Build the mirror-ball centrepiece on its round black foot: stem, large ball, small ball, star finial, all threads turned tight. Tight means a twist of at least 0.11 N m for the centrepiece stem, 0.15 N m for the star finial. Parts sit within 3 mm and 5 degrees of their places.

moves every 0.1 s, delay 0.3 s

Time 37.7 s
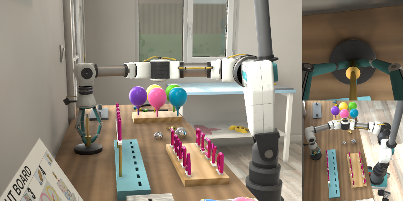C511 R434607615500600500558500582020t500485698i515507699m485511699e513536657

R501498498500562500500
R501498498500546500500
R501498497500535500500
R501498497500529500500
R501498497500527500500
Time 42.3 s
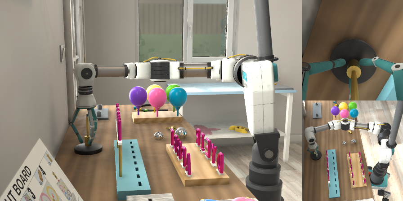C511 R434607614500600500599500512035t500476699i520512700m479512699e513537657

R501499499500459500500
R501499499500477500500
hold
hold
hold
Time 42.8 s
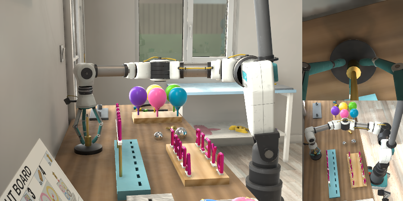C511 R434607614500600500557500582035t500476699i520512700m479512699e513536656

hold
R502499499500502500500t500503500i497498500m502499500
R502499499500505500500t500505500i495497500m504498500
R501499499500513500500
R501498499500523500500t500505500i496498500m504498500
R501498499500540500500i500500499m504497500
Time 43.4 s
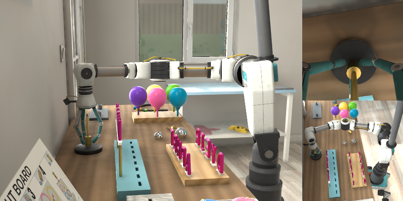C511 R434607614500600500553500585032t500478699i519511700m480512699e513536656

R501499499500555500500t500503499i494497498m505497498
R501499500500566500500t500507497i487493495m511493496
R501499500500570500500i486493496
R501499500500572500500t500508497i484494495m511492495
R501498499501571500500i484494495m513491495
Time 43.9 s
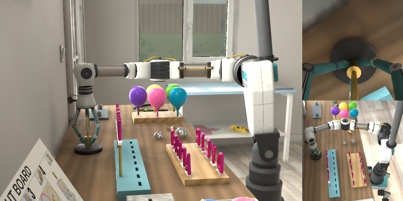C511 R434607614500600500586500550023t500483699i517508699m484510699e513536656

R502498499501562500500i483494495
R502498499501549500500
R501498498500531500500t500510497i481494493m515490494
R501498498t500512496i479493492m517489493
Rt500513496i477492492m518488493
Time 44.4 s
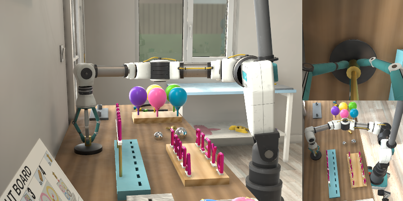C511 R434607615500600500591500459021t500484698i516507699m485509699e513537657

hold
hold
hold
R501498498500506501500t500515494i473490489m522486490
R501498498500512501500t500516494i472490489m523485490
R501498498500517500500
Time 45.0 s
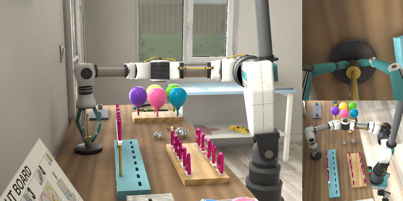C511 R434607615500600500581500441021t500485698i516507699m485509699e513537657

R501498498500519500500
R501498498500519500500
R501498498500519500500
R501498498500519500500
R501498498500520501500
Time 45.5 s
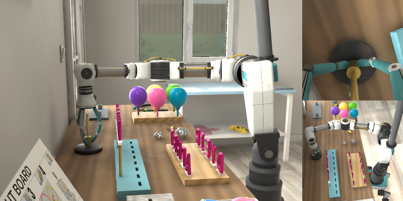C511 R434607615500600500570500429020t500485698i516507699m485509699e513537657

R501498498500520501500i471491489
R501498498500520501500
R501498498500519500500
R501498497500519500500
R501498497500519500500
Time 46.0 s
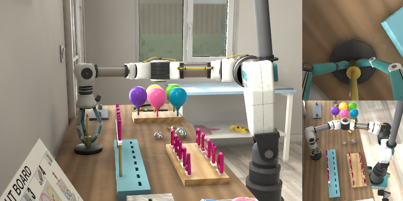C511 R434607615500600500548500412020t500485698i516507699m485509699e513537657

R501498498500520500500
R501498498500520500500i470493489
R501498498500520500500
R501498498500520500500i469494489m522483490
R501498498501520500500
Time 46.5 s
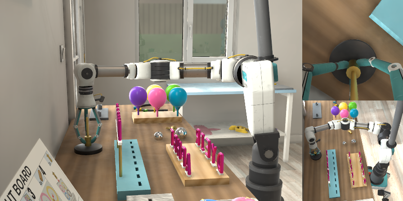C511 R434607615500600500525500403020t500485698i516506699m485509699e513537657

R501498498501520500500i468496488m521482490
R501498498501520501500
R501498498500520501500
R501498498500519501500i468497488m520480490
R500498498500516500500
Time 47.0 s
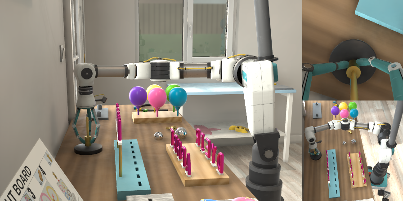C511 R434607615501600500494500400020t500485698i517505699m486510699e513537657

R500498498500512500500i467499488
R500498498500509500500t500515495i466501488m519478489
R501499499500498500500
Ri465503488m518476489
hold
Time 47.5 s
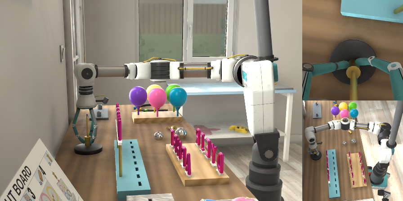C511 R434608615500600500471500404020t500485698i517504699m487511699e513537657

Rm517475489
hold
Rt500511497i476500493m515485493
R501498499t500503499i493501498m504495498
R501497499t500499500i501500500m500501500
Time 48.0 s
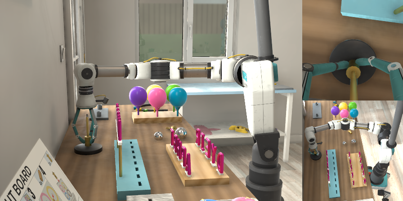C511 R434608615500600500473500404020t500485698i516504699m486511699e513537657

Rt500499500i501501500m499500500
R501497499t500499500i501502500m498500500
R501496499t500498500i501502500m498501500
R501493499t500493500i505506500m494502500
R501479499t500486500i510510500m489505500
R502461500t500482501i513512500m485506500
R502442500t500483501i513511500m485507500
R505430501500498501500
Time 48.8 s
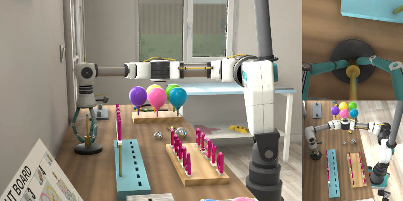C511 R434606615500600500472500404029t500480698i520506699m483513699e513537657

R516427506498490502500
R530431513497481504500
R545439522495471506500
R556447526494464508500
R562452529495460510500
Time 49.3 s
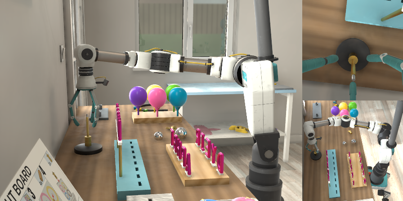C511 R435585615499600499475499403070t500458699i536521699m465521699e514526659

R565455529495458512500
R566458530496457513500
R568462530497456514500
R571471532499455515500
R573481533500454517500
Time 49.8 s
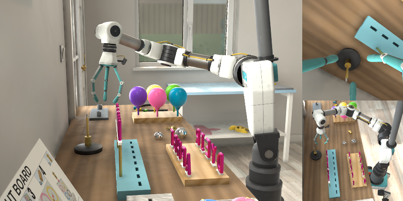C511 R455563625489599490524493403071t500458699i536521699m464521699e526521689

R574495534501453519500
R574507533502453520500
R573519532503455521500
R571528531504457522500
R567537529505460522500
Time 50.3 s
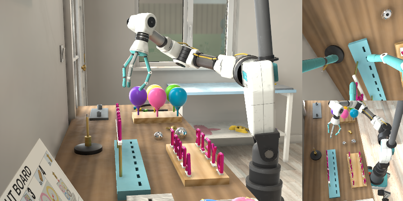C511 R483552638476594477577504436071t500458699i536521699m464521699e549525716

R564543528506462522500
R561548526507465521500
R558552525507467521500e640475497
R556554524507469522500e637467481
R554554524507470522500e624469469
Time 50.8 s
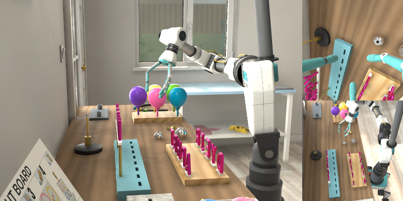C511 R510564651465587464594534491071t500458699i537521699m464521699e591535736

R553554524508472523500e609478460
R550552523508474522500e593490459
R543544519507478520500
R533534514506483516500
R520521508504489510500
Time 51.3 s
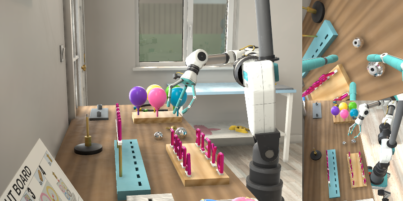C511 R532586661458579455574559534071t500458699i537521699m464521699e644525730

R510510503
hold
hold
hold
R500501498
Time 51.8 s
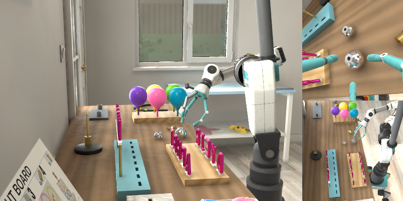C511 R544599666453573450551569552071t500458699i537521699m464521699e664526719

R495508493
R490516488
R486522483
R484524481
R485523482
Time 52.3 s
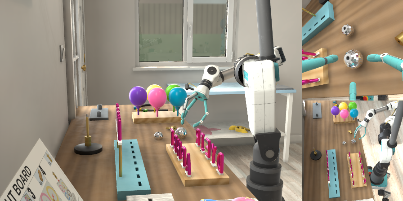C511 R544600665453573450550568553071t500458699i537521699m464521699e663526719

R487519484
R492512489
hold
hold
hold
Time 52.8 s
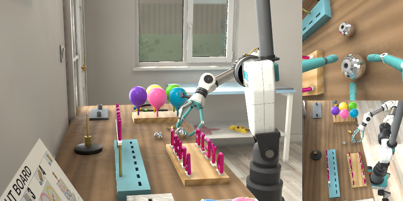C511 R538610659453573450550568553071t500458699i537521699m464521699e651527727

R500499498
hold
Rt500505500i495498500m504497500
Rt500511500i491495500m509494500
Rt500512500i490494500m510494500
Rt500503500i496497500m504497500
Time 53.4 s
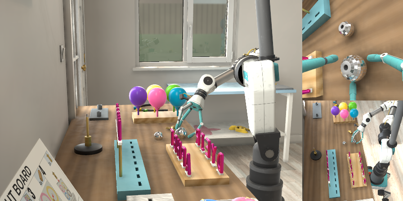C511 R537611658453573450550568553071t500458699i537521699m464521699e648527728

Rt500505498i491495498m508495498
Rt500508498i488493497m512493497
Ri488494497
hold
R498490497
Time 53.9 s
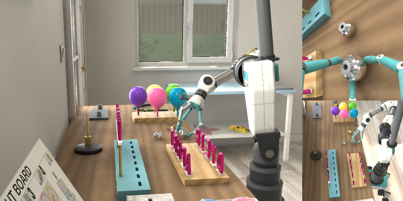C511 R537611658453573450550568553053t500467699i529517699m471516699e648527728

R492475495e501503500
R478462489501501500500
R461457482
R445459475500502500500
R435464471500503500500
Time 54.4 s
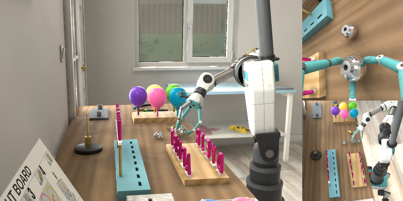C511 R536607658453573450550568553052t500469699i528516699m472516699e648528728

R430468468
R429470467500503501500
R428471467500504501500
R428471467500504501500e408508493
R429471467500504500500
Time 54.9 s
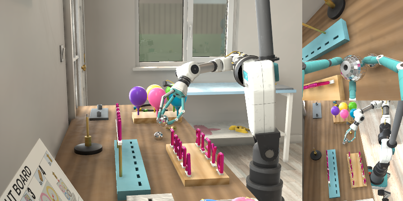C511 R512592648452574452552568552052t500469699i528516699m472516699e621533736

R429472467500503500500
R429472467500503501500
R429472467500503501500
R429472467500504501500
R429472468e435489464
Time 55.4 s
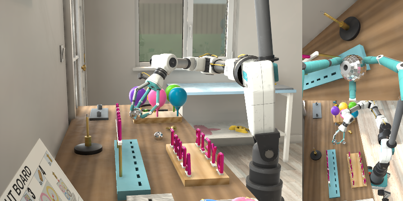C511 R482581635450574454555568549052t500469699i528516699m472516699e582537733

R430473468500504501500
R430475468
R436482470500503501500
R448493475
R464500483
